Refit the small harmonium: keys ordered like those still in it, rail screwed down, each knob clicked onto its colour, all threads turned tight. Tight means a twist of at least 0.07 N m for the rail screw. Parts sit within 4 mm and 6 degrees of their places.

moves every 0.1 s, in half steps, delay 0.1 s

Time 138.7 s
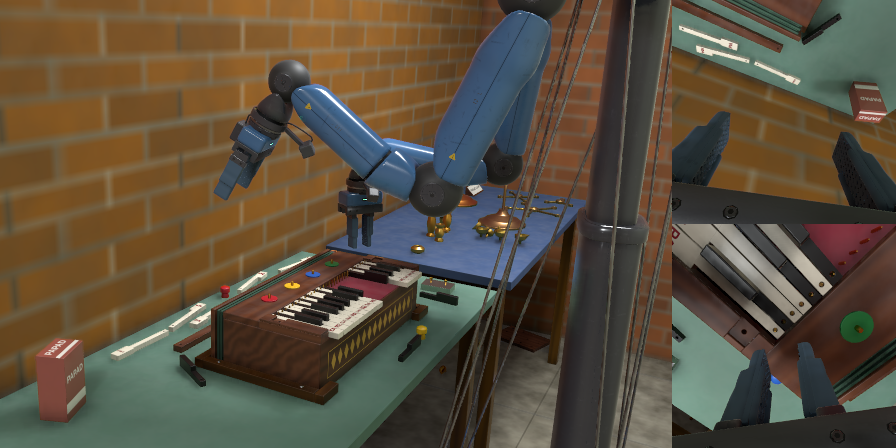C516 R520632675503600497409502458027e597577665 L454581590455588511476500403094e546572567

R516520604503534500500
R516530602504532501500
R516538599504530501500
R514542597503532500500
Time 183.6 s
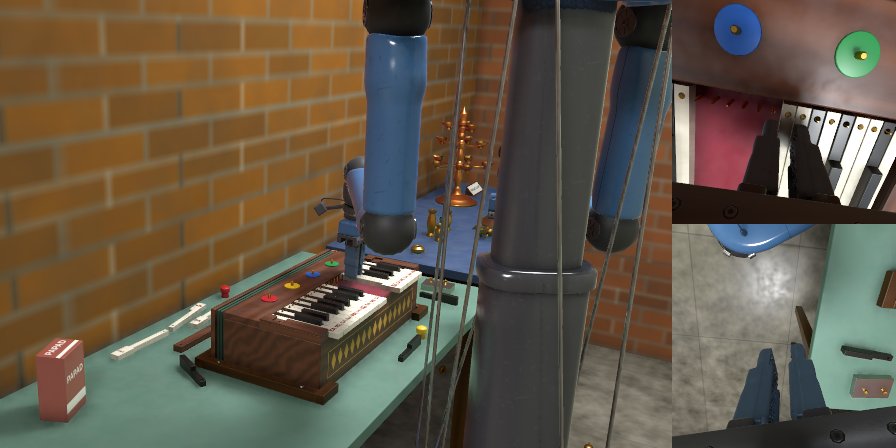C516 R602627652500600500402500521015e631589581 L515640644496600502547500588014e526589563

R533500509 L501474501
R544498512 L513466510
R550498515 L529466519500502500512
R545500513499500499500 L549478536499502499500
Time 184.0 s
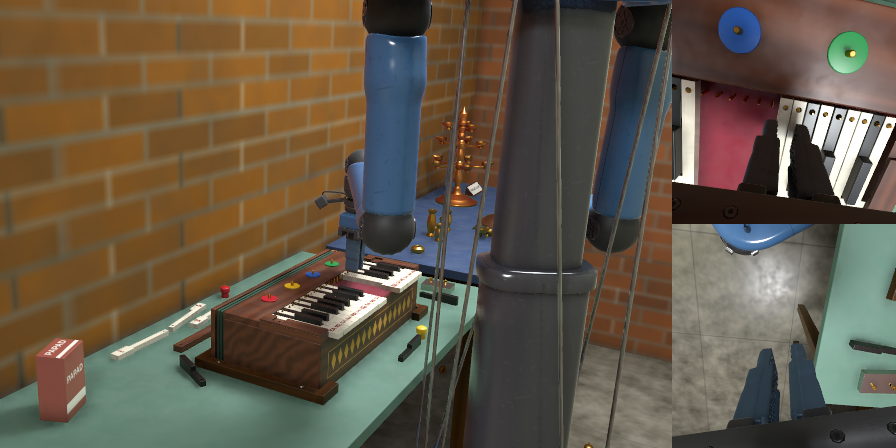C516 R608627654499600500402499521015e632589580 L516635645496600502547500588014e526589565

R536500512 L567490551499502499500
R520500508 L579496560499504499500
L584498562499506499500
L587500562499504499500
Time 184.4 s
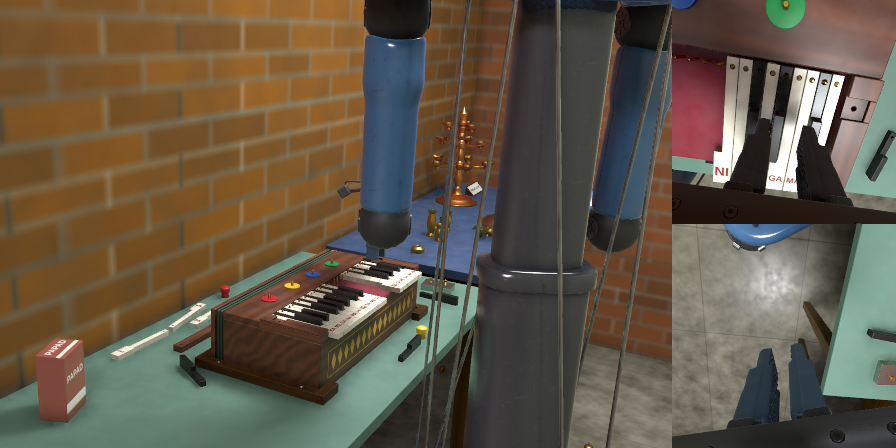C516 R616627656500600500402500521015e632589581 L530632655497600501549500587026e526589576

L587504562500504497500
L583512561500504497500
L580522558500504497500
L576538557500504497500
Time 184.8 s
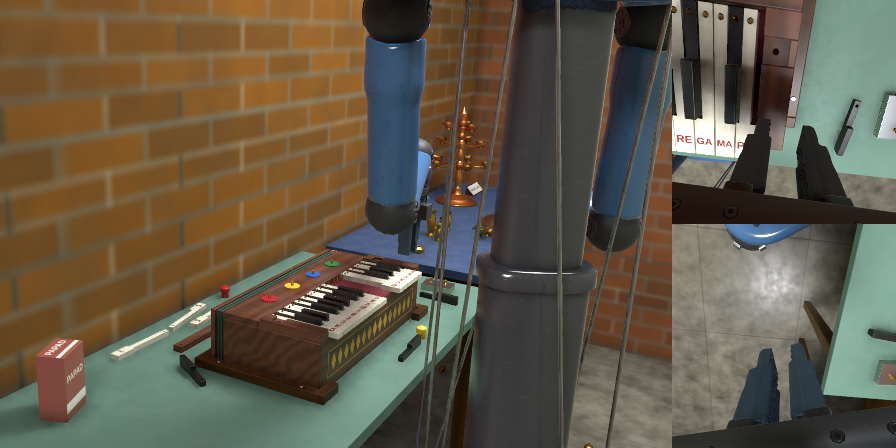C516 R616627656500600500402500521015e632589581 L550633669497600501552501585026e531587592

L569554553500504497500
L564564549500502497500
L559566543500502497500
L547558535
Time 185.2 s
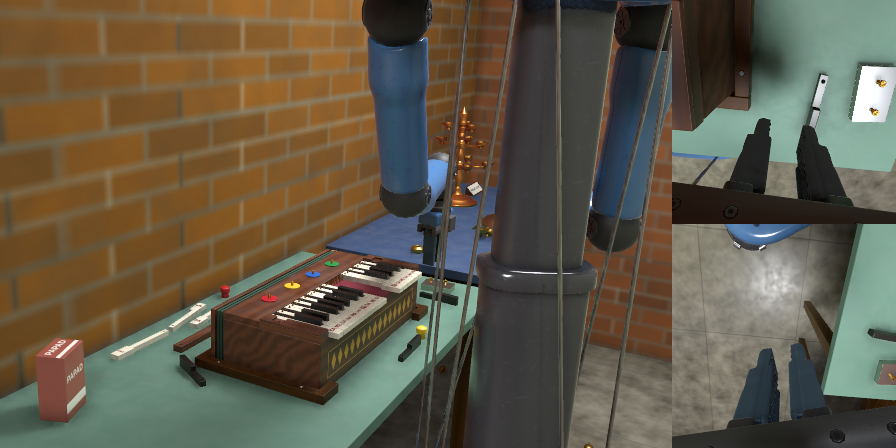C516 R616627657500600500402500521015e632589581 L566645680499600499554501584026e538582606

L531548525501502499500
L517532514
L504518504
hold
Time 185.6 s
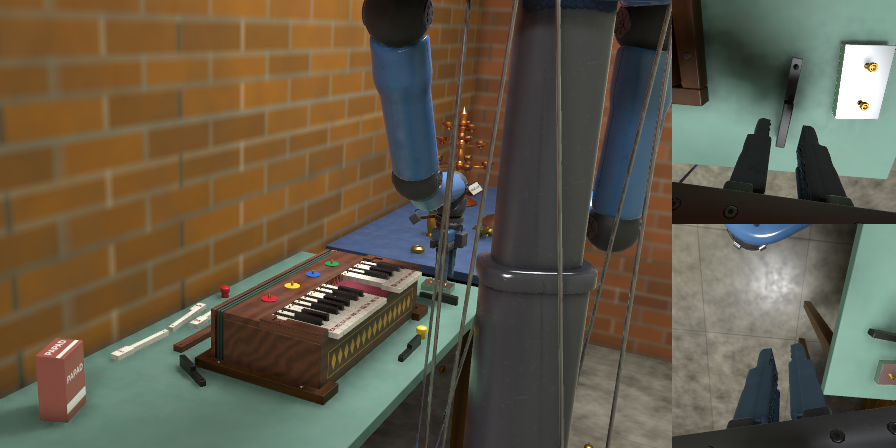C516 R616627657500600500402500521015e632589581 L574655686499600499556501583026e544576615

hold
L500500500
hold
L500502500
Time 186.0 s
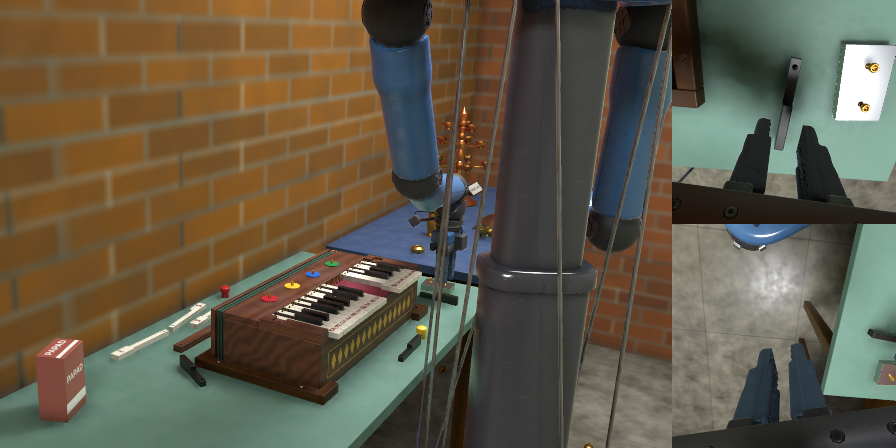C516 R615627656500600500402500521015e632589581 L574656686500600500556500583026e544576615

L500518500
L500534500
L500536500
L501530501
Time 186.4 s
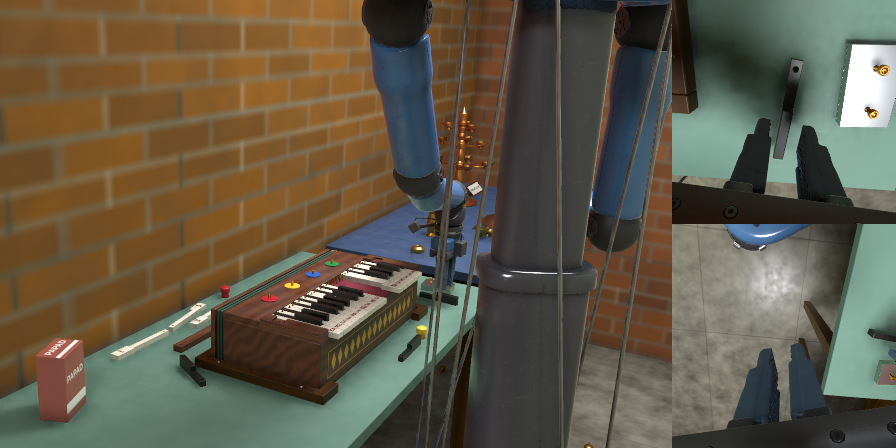C516 R616627656500600500402500521015e632589581 L574661686500600500556501583026e545575617

L500522500
L500512500501500499500
L500506500
hold
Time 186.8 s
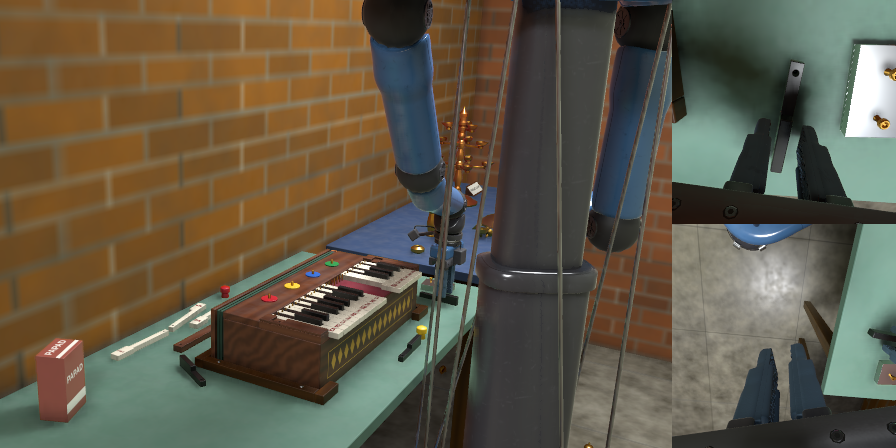C516 R616627657500600500402500521015e632589581 L574666686500600500556500583026e546573619

hold
hold
L499500499500500500474
hold
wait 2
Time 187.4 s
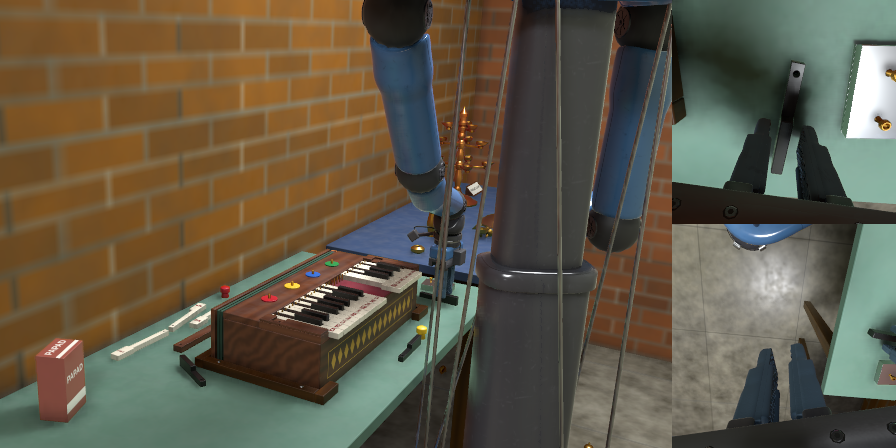C516 R616627657500600500402500521015e632589581 L574666686500600500556500583026e545573619

hold
hold
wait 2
L501488501
L500474500
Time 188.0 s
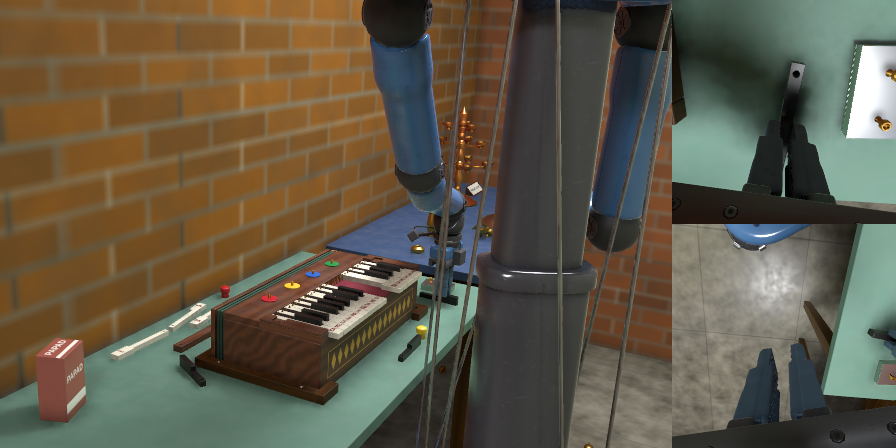C516 R616627657500600500402500521015e632589581 L574666686500600500556500583010e545573619

L494460494
L486448486
L474438475500498500500
L463432464
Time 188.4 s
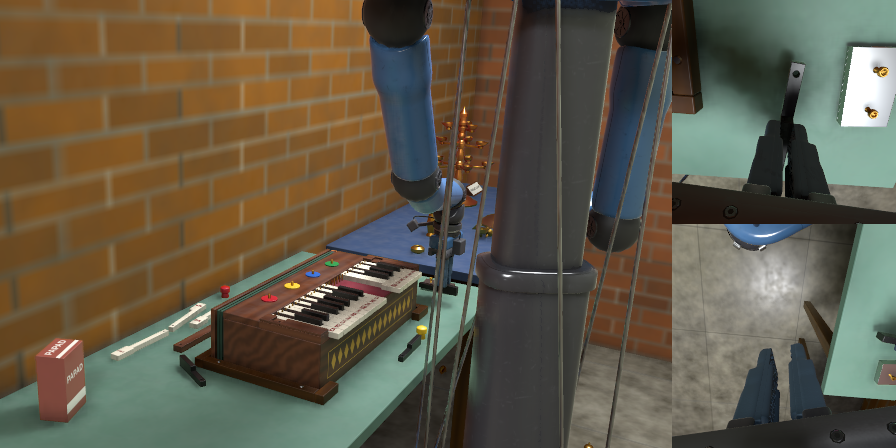C516 R616627657500600500402500521015e632589581 L573657685500600500556499583010e543577613

L456426457499498501500
L451424455499498501500
L448426453499498501500
L448432450497496500500
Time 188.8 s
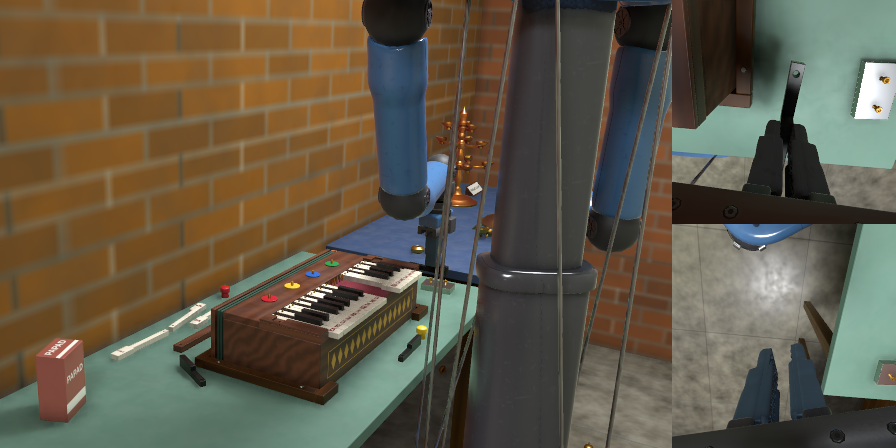C516 R615627656500600500402500521015e632589581 L563641676500600501554499584010e536584601

L444444446
L435460440499498501500
L430478435500496500500
L427490432500496500500
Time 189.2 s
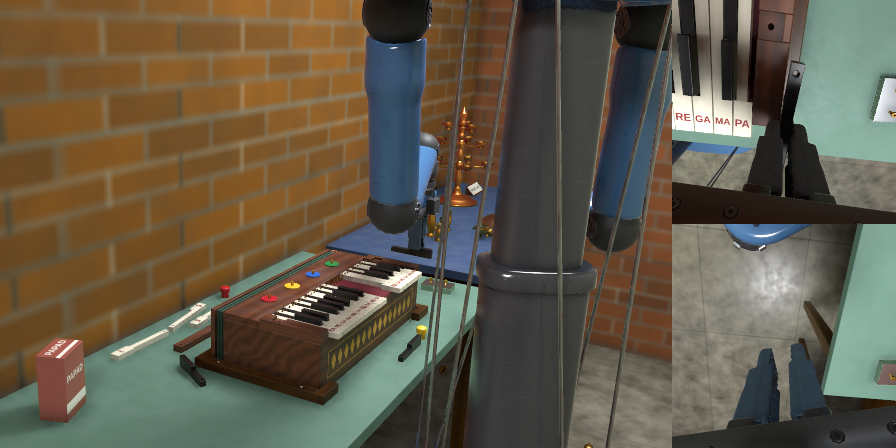C516 R616627657500600500402500521015e632589581 L552629666500600500553500585010e530588589

L425496428499496501500
L425500428499496501500
L427502432499496501500
L433504437499496501500
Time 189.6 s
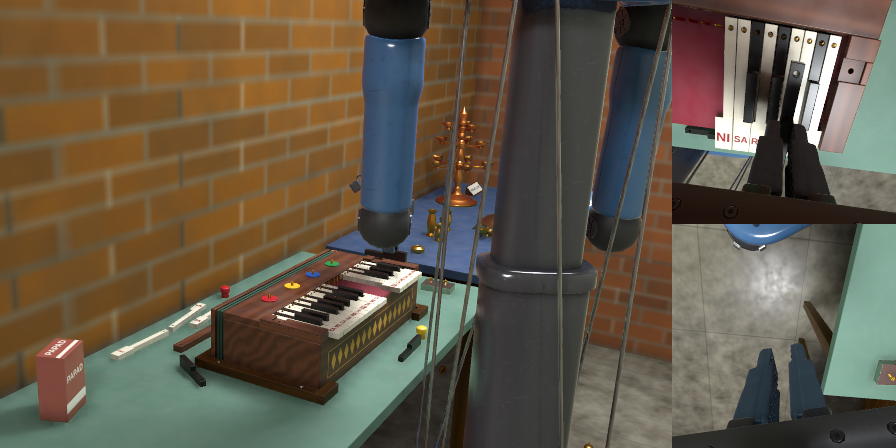C516 R615627656500600500402500521015e632589581 L536627651501600500550500587010e525589572

L447508451
L463514467
L481516482
L494514494500498500500
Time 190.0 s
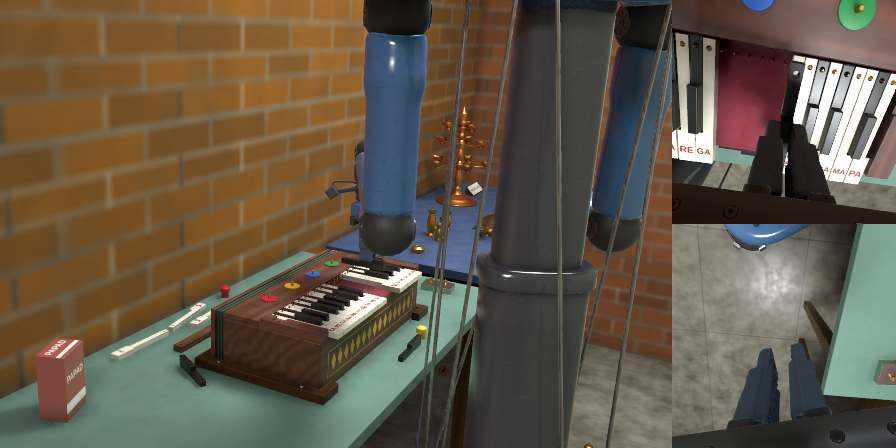C516 R616627656500600500402500521015e632589581 L522629638500600500548500588010e526589560

hold
L500502500
hold
hold
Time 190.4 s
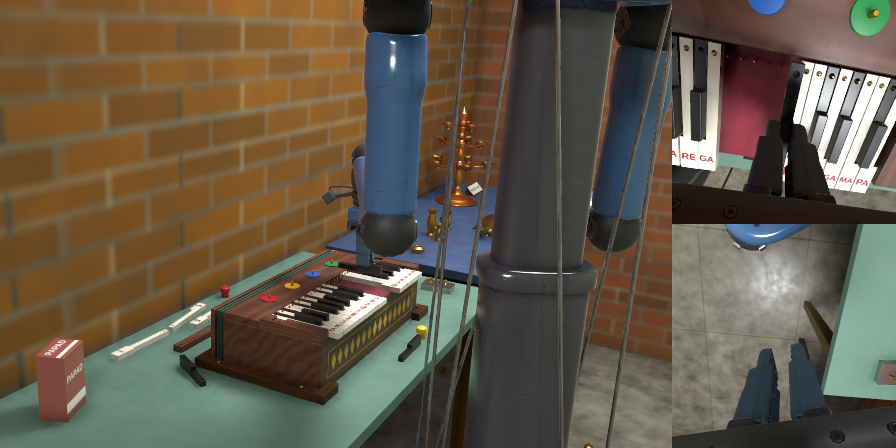C516 R616627657500600500402500521015e632589581 L521631637500600500547500588010e526588559

L499504499
L499512499501502501500
L500518500
L500518500
L500516500
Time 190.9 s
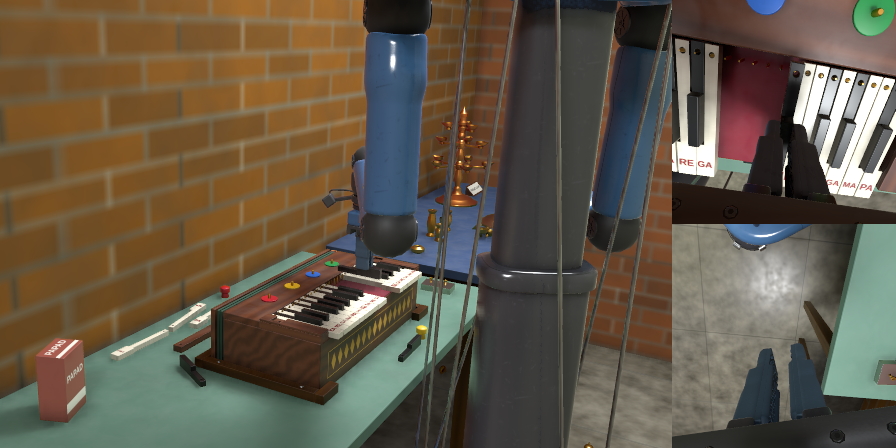C516 R616627656500600500402500521015e632589581 L521634637500600500548500588010e526588558

L500516500
L500514500
L500512500
L500508500
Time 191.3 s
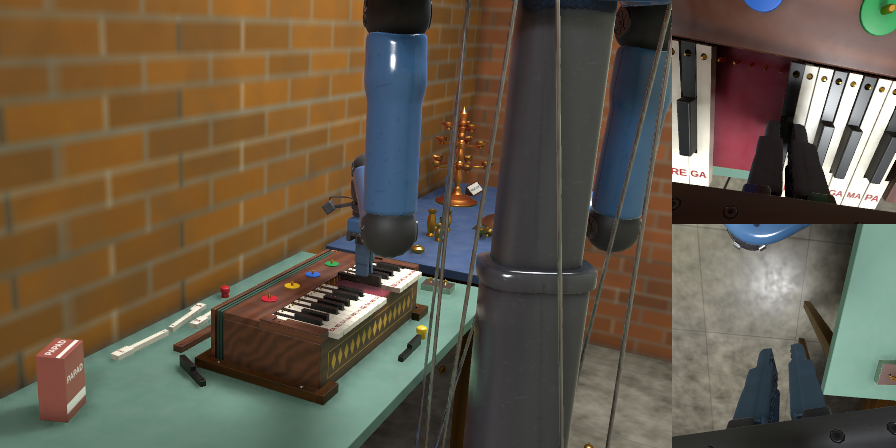C516 R616627656500600500402500521015e632589581 L521637637500600500548500588010e526588558

hold
L500500500
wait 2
L500500500500498500510
L500500500500498500504
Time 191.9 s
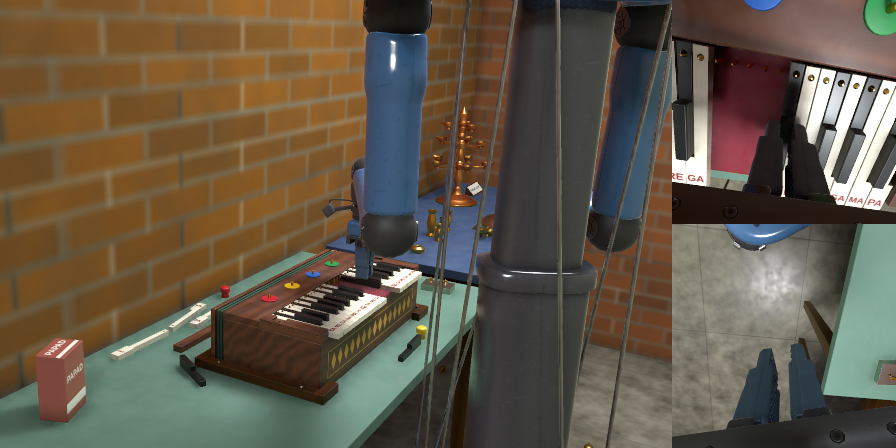C516 R616627656500600500402500521015e632589581 L521638637500600500548500588010e526588557

hold
hold
hold
hold
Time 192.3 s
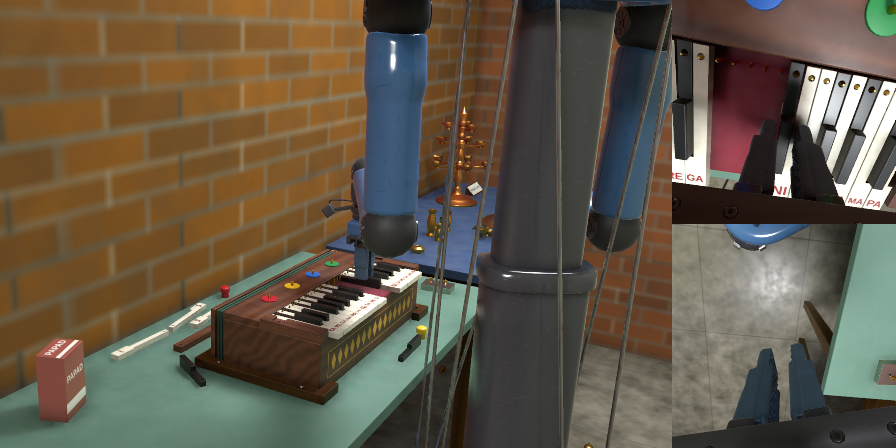C516 R616627656500600500402500521015e632589581 L521638637500600500547500588018e526588557

hold
hold
L500488500
L497474500
L487468499500496500500
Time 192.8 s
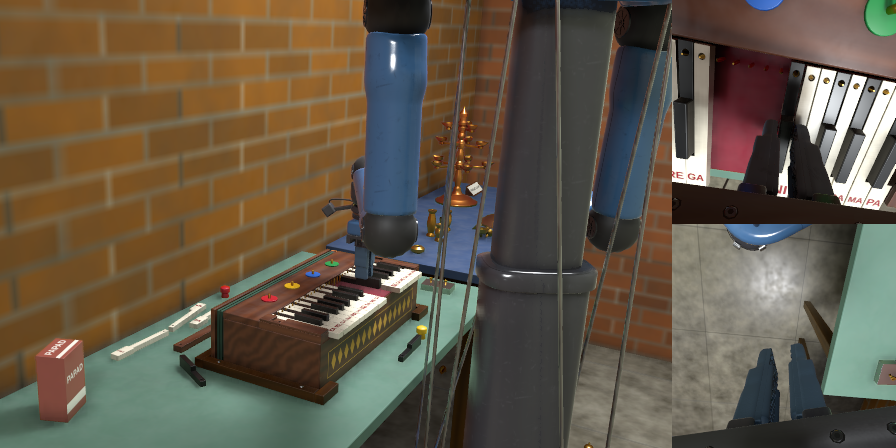C516 R616627656500600500402500521015e632589581 L521637637500600500547500588014e526588558

L473470493500490500512
L450480488499480499500
L428492485499470499500
L413498483499466501500
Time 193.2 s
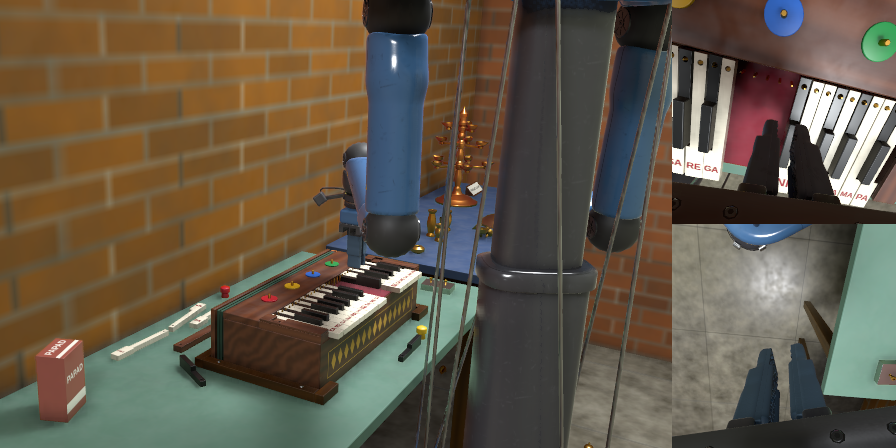C516 R616627656500600500402500521015e632589581 L514631636500600500539500592014e528588558

L409502482500464503500
L408504483500462500500
L406502482500462500500
L406502482500462503500
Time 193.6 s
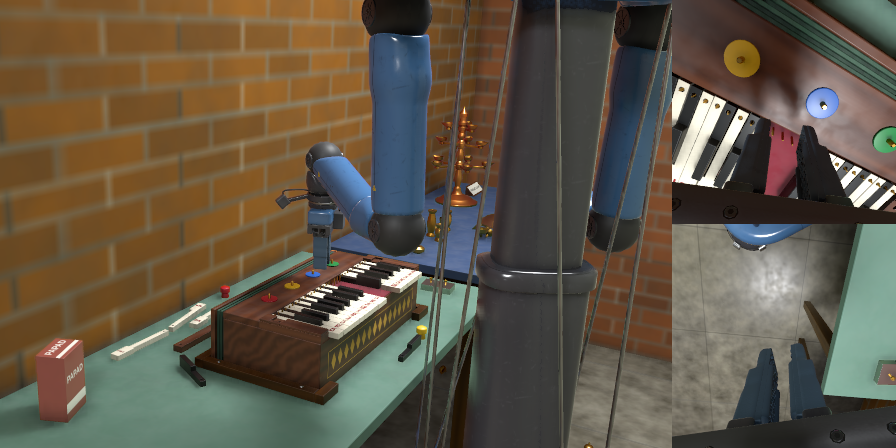C516 R616627656500600500402500521015e632589581 L495632632501600500513500599026e530589562

L406502482499462501500
L406502482499462501500
L406502482499464501500
L408504483499464501500
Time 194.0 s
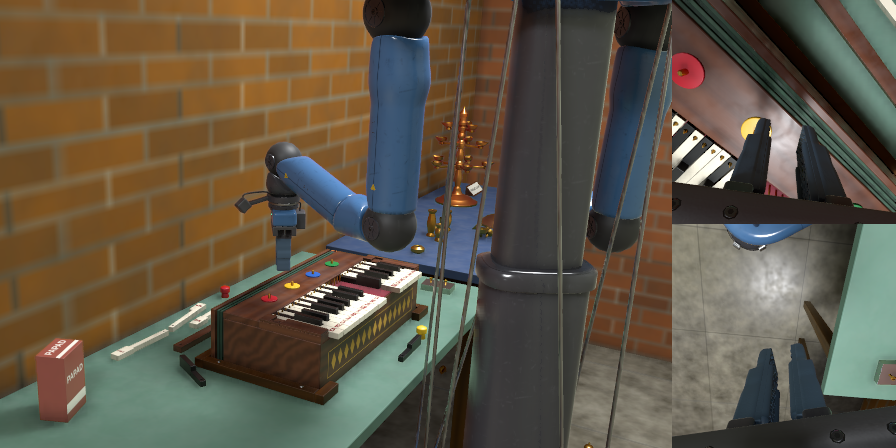C516 R616627656500600500402500521015e632589581 L474632628501600500484500599026e527589570

L408506483499462501500
L406516482500462503500
L406526482500464503500
L408538483499464501500
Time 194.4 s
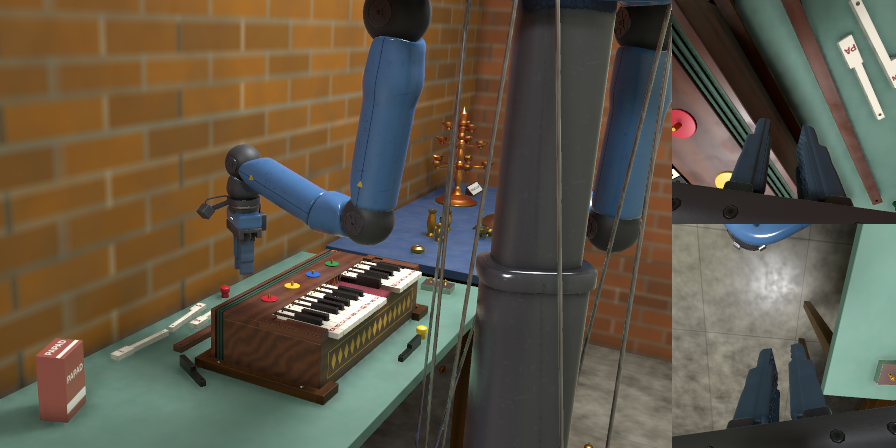C516 R616627657500600500402500521015e632589581 L453634624501600500457500590026e517589578

L408546483499462501500
L409550482499462501500
L409552482500464500500
L411552483501464501500
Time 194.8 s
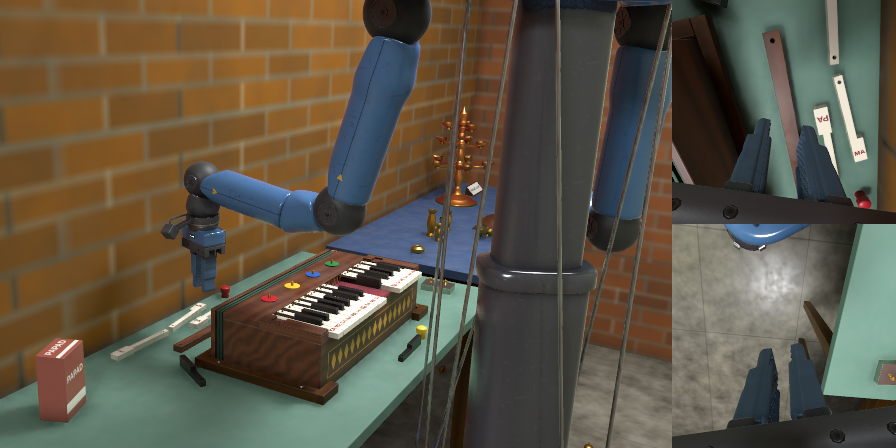C516 R616627656500600500402500521015e632589581 L433644620501600500433501574026e503586583

L415548484500466503500
L431542488499472501500
L450536491499480501500
L474526495500490503500
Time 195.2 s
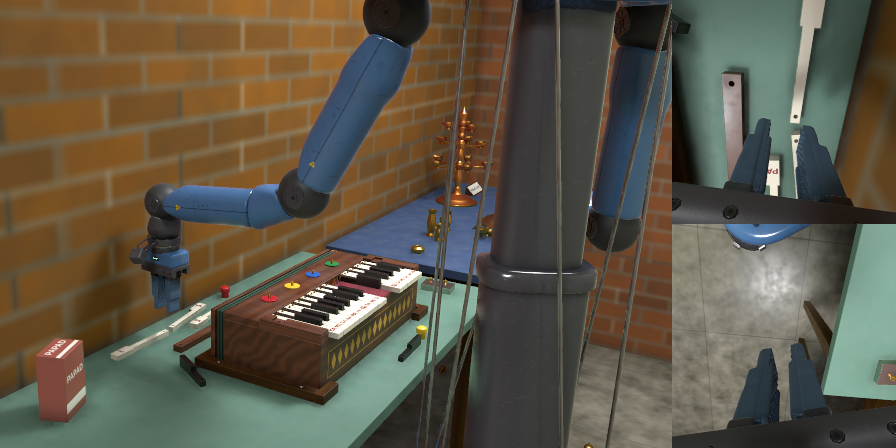C516 R615627656500600500402500521015e632589581 L415655617501600500416501555026e487579587

L492514500
L499506501
L500500500
L501500499500498500500
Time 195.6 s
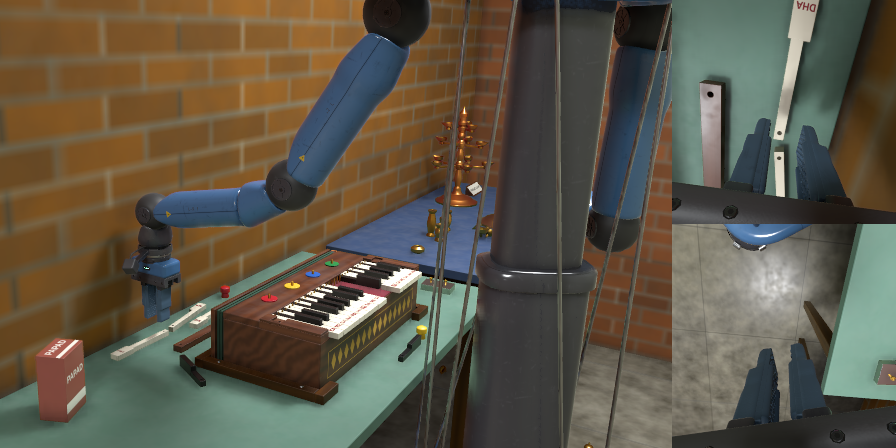C516 R616627656500600500402500521015e632589581 L411659616500600500414500551026e483577588

L500500500
hold
hold
hold
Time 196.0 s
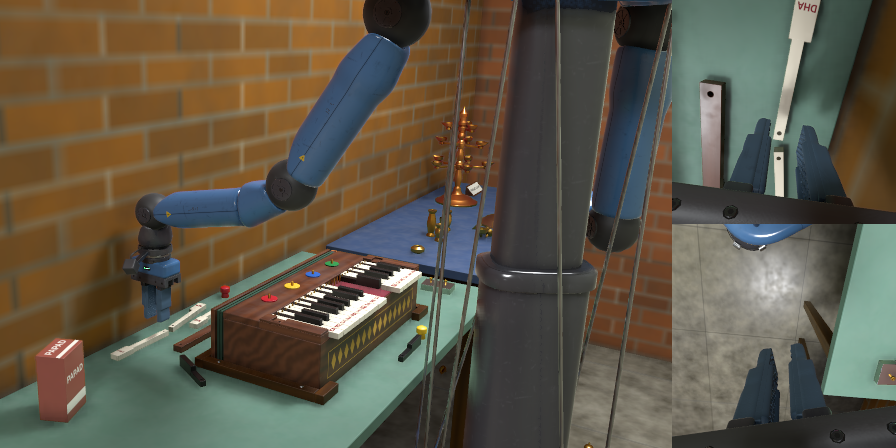C516 R615627656500600500402500521015e632589581 L411659616500600500414500550026e483577588

L501518499
L503536497
L500536497
L500530497
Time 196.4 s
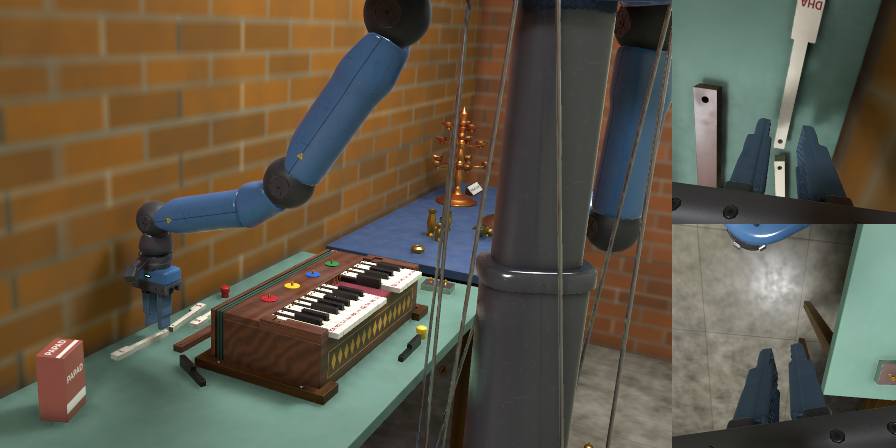C516 R616627656500600500402500521015e632589581 L412664616500600500414500550026e481576589

L500522500
L500514500
hold
L501500499
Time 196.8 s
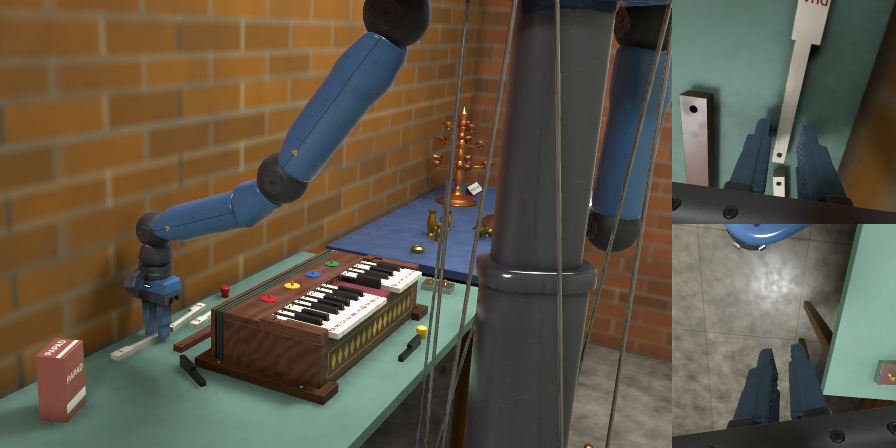C516 R615627657500600500402500521015e632589581 L411668616500600500414500550026e478574590

hold
hold
L500500500500502500474
hold
hold
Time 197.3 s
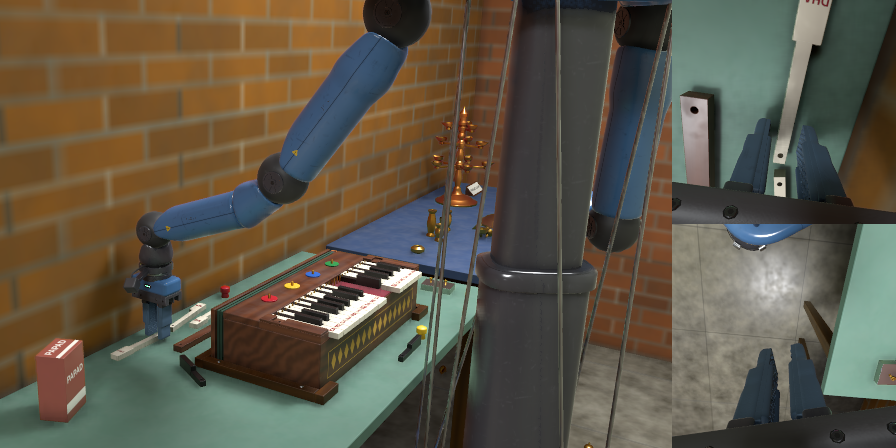C516 R616627656500600500402500521015e632589581 L411668616500600500414500551026e478574590

hold
hold
hold
hold
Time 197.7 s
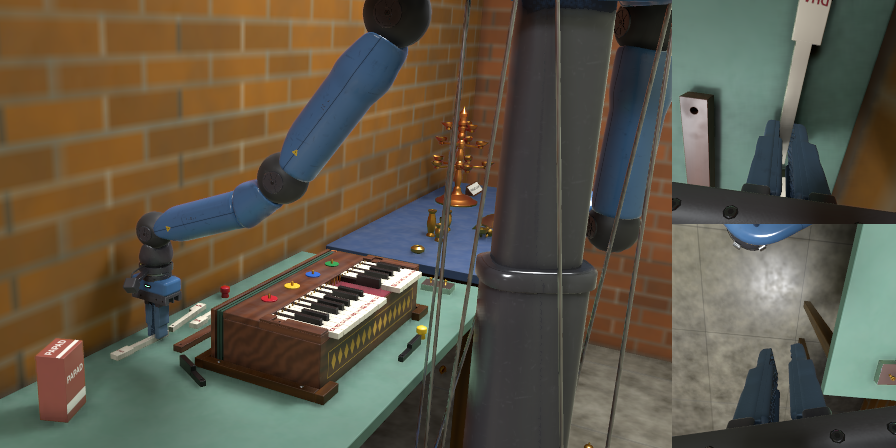C516 R616627656500600500402500521015e632589581 L411668616500600500414500551010e478574590

hold
L500488500
L501474501500498500500
L511458503500494500500
L521446504500490500500
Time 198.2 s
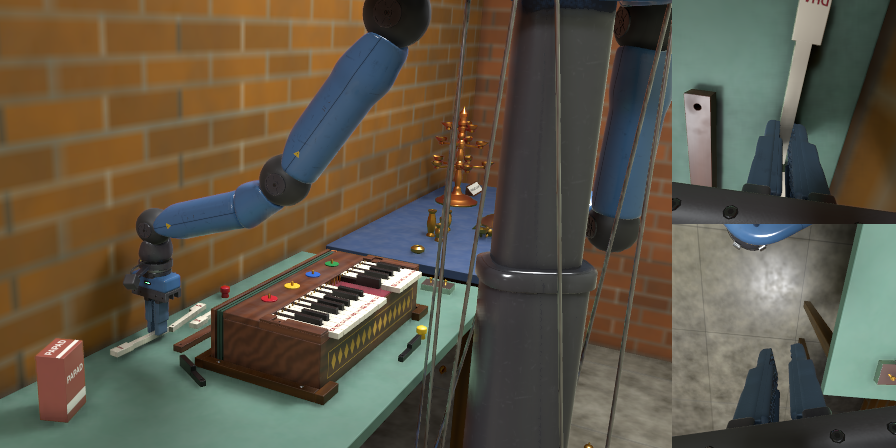C516 R615627657500600500402500521015e632589581 L411666616500600500414500551010e480575589

L540438508500484500500
L558432512501476499500
L570430515500470497500
L572428517499466499500
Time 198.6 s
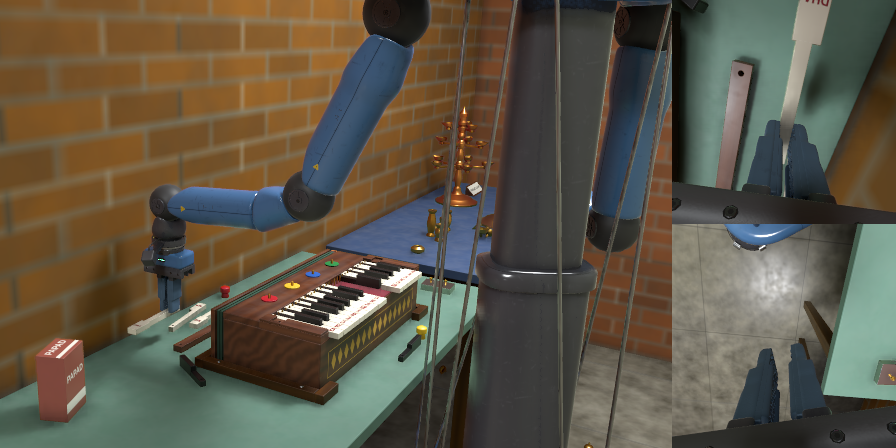C516 R615627656500600500402500521015e632589581 L420652618499600500408499539010e493582586

L574428519499466499500
L575432517500466497500
L577444516501466499500
L577458516500466500500
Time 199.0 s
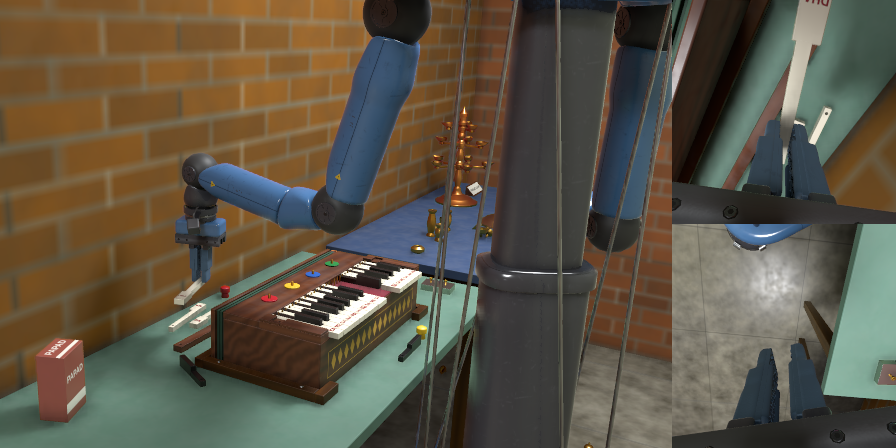C516 R616627657500600500402500521015e632589581 L436636621500600500401500514010e506587583

L578474517499464499500
L579490519500464497500
L579498519501464499500
L579498519501464499500
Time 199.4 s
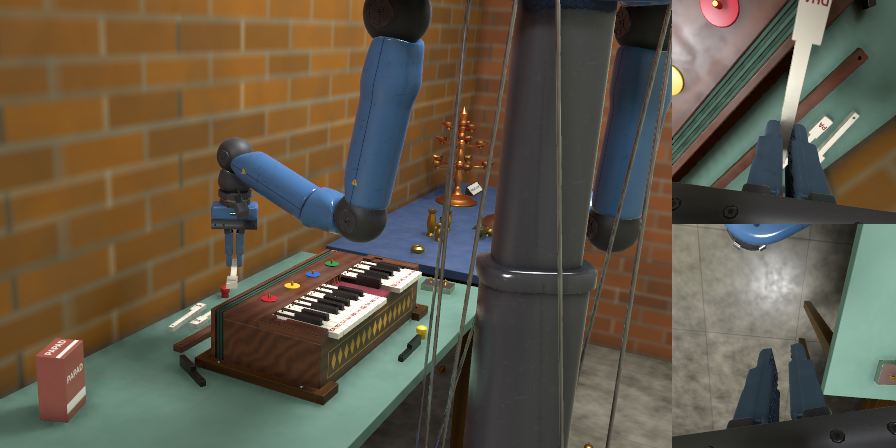C516 R616627656500600500402500521015e632589581 L453630625500600500401500487010e516589578

L581498517500464497500
L581500517499464499500
L579502519500464500500
L579500519501464499500
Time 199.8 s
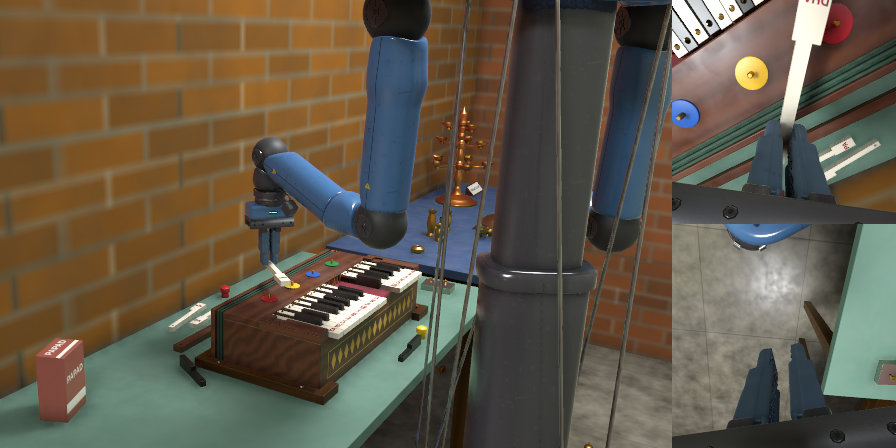C516 R616627656500600500402500521015e632589581 L471630629500600499408500460010e525589572

L578500517501464499500
L578500517501464499500
L579500519501464499500
L579500519500464500500
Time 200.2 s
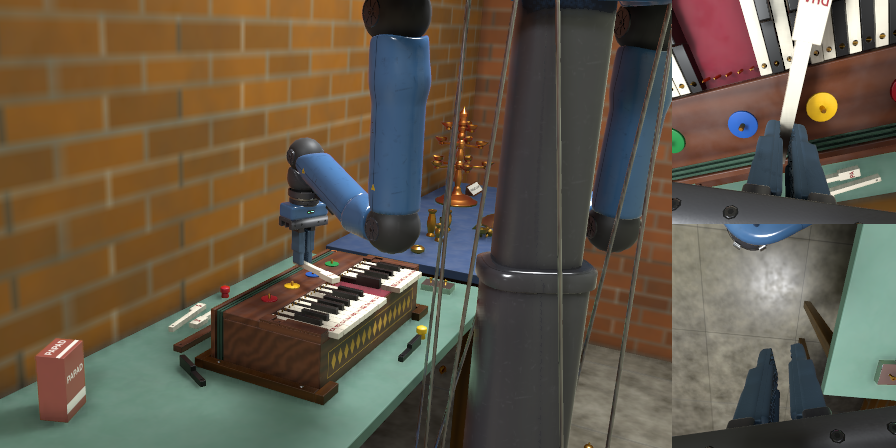C516 R616627656500600500402500521015e632589581 L487630632500600500421500439010e529589566

L578502517499464499500
L574502519500466497500
L558506515501474499500
L540512511501482499500
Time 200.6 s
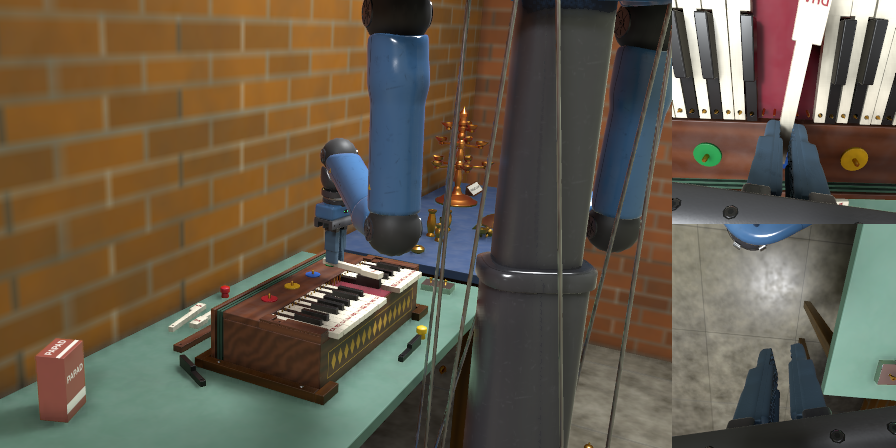C516 R616627656500600500402500521015e632589581 L506630636500600499443499418010e528589562

L523516505501490499500
L507514501500496500500
L500508500
hold
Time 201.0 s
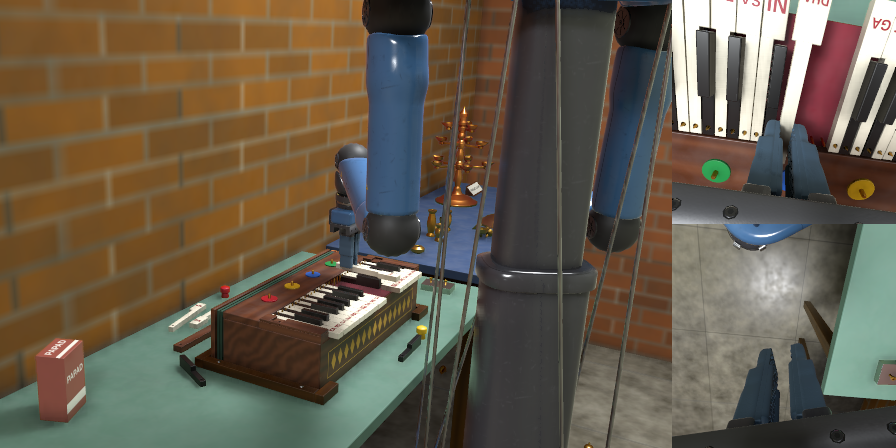C516 R616627656500600500402500521015e632589581 L512633638500600500451500413010e528589560

hold
L500506503
L500512503
L500516503501500499500
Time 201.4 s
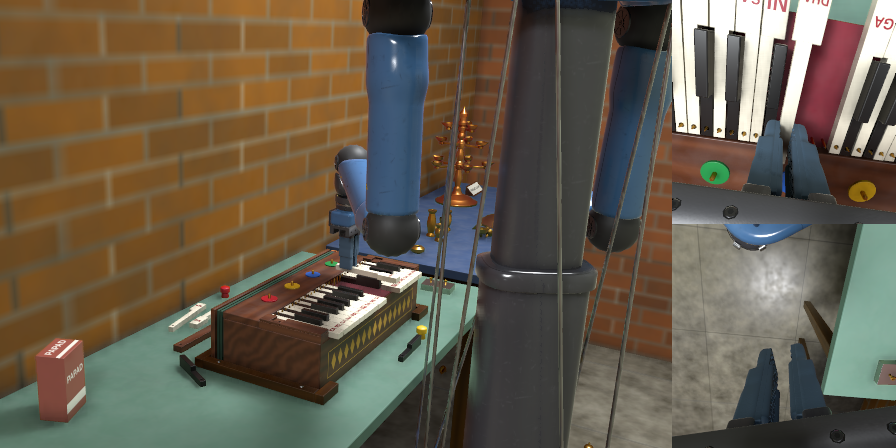C516 R616627656500600500402500521015e632589581 L512634638500600500451500413010e528589561

L500520500
L500518500
L500514500
L501510501500498503500
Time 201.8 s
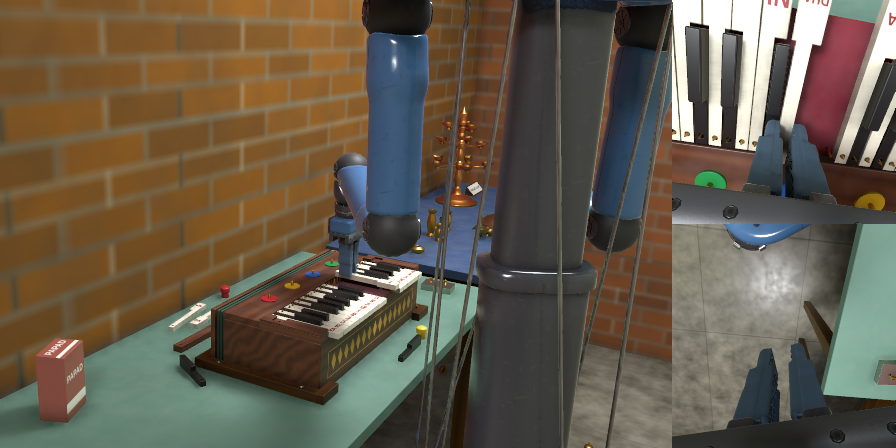C516 R616627656500600500402500521015e632589581 L512638638500600500451501413010e528589560

L501506501503496506500
L500504500
L500502500501498501500
hold
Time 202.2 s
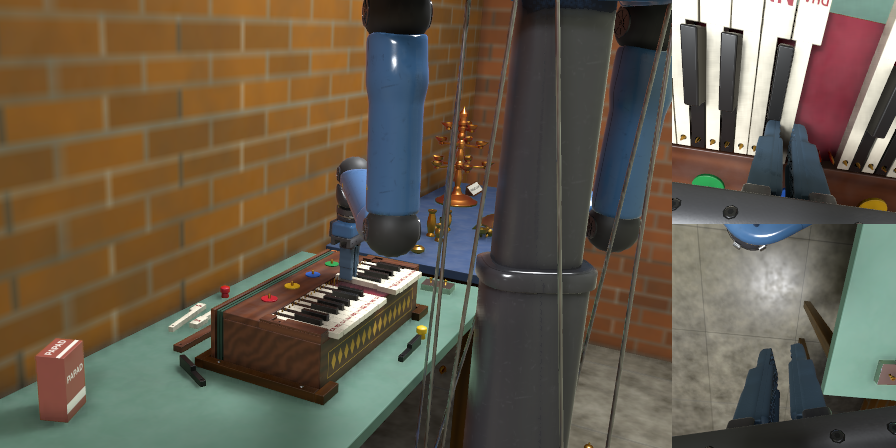C516 R616627656500600500402500521015e632589581 L512640638498600502452500412010e528588559

hold
L500500500500500500510
L500500500500500500504
hold
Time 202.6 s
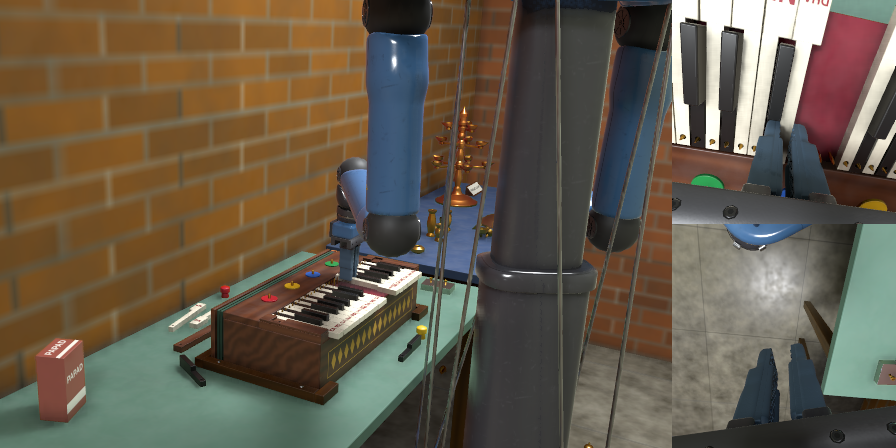C516 R616627657500600500402500521015e632589581 L512640638498600502453500412011e528588559

hold
hold
hold
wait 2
L500486500
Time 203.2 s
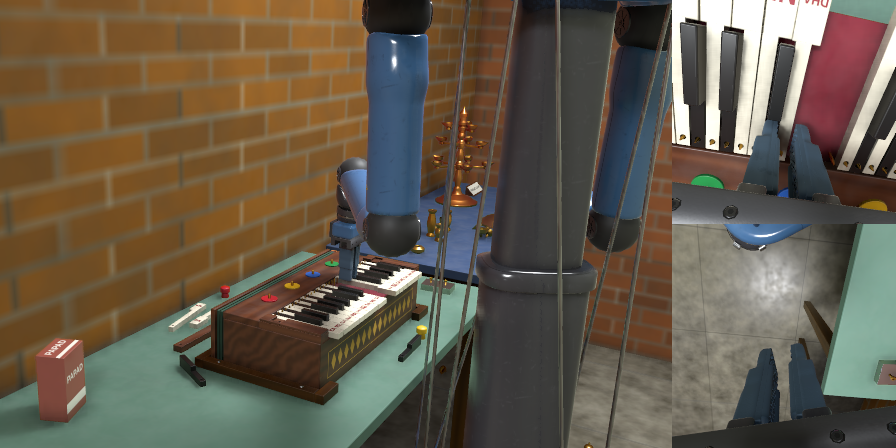C516 R616627656500600500402500521015e632589581 L512640638498600502453500412014e528588559

L499474499
L486468495500502500500
L469466489500504500504
L442476480499508499500
